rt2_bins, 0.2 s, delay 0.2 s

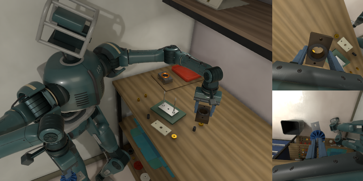R 331 -330 270, 0 0 -100, -98 18 0, 7. L 558 277 194, 0 -1 -100, -96 -28 0, 59. Base. Camera 747 -537 930, -45 64 -62, 81 58 1

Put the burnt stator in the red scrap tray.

0 128 128 128 128 128 128 255 119 163 128 128 128 142 142 128 128 128
